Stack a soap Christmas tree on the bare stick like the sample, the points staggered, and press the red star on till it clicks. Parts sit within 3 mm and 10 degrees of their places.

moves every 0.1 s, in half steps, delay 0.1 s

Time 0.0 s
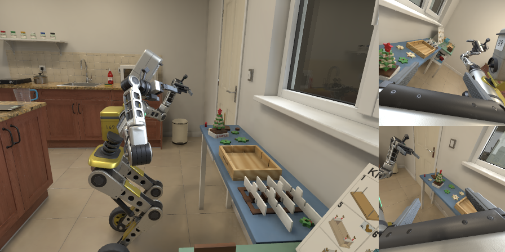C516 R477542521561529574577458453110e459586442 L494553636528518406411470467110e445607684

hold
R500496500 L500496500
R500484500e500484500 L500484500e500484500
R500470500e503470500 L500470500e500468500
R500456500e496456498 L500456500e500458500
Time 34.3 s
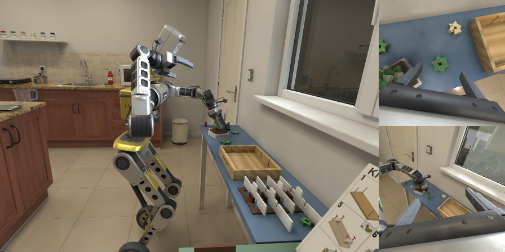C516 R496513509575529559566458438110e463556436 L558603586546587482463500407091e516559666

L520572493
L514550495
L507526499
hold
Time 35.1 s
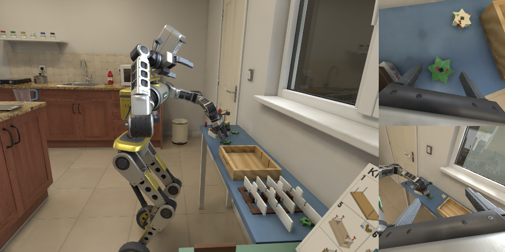C516 R496513509575529560566458438110e463556436 L563619584546587481462500407091e516567663

L507526496500498500500
L504520499
L503510500
hold
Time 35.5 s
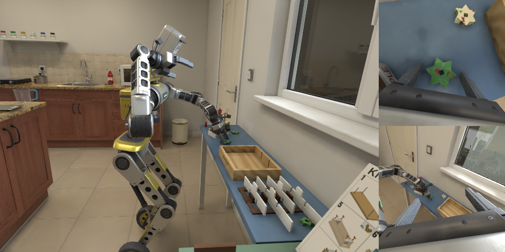C516 R496513509575529560566458438110e463556436 L564624584546587482464500407091e517569662

hold
L500500500500500500460
L500500500500500500460
L500500500500500500460
L500500500500500500490
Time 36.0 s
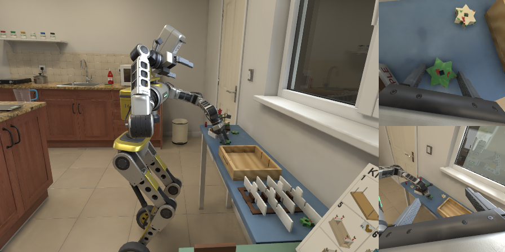C516 R496513509575529560566458438110e463556436 L565624584546587482464500407075e517569662

L500498500500500500490
L497482500500500500490
L494462502
L490436504e504464510
L490418506
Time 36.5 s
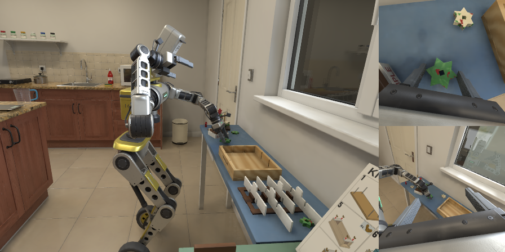C516 R496513509575529560566458438110e463556436 L564620584546587482464500407075e517568663

L491406511500496500500
L493402517501490502500
L504406529501480502500
L513418539500472500500
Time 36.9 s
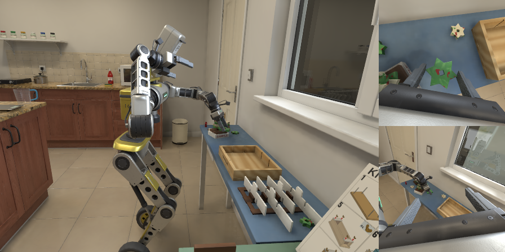C516 R496513509575529560566458438110e463556436 L562601586547587483467500406075e517559665

L525436550500466500500
L533450556500464500500
L541464559500462500500
L544474562500462500500
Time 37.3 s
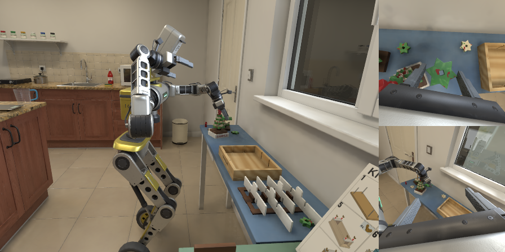C516 R496513509575529560566458438110e463556436 L565588595549587493486500401075e517552667

L544480565500464500500e495484507
L539482569502464499500e492484509
L532482573502464499500
L525482574500464500500
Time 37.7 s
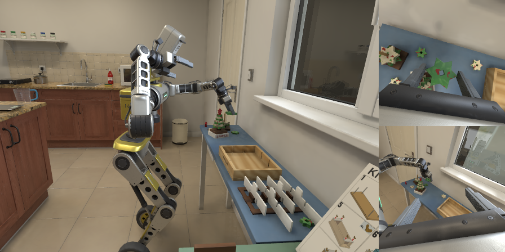C516 R496513509575529560566458438110e463556436 L575582609549587506514499401075e515549668

L516480576500464500500
L505480578500464500500
L492480579502464499500
L484482578502464499500
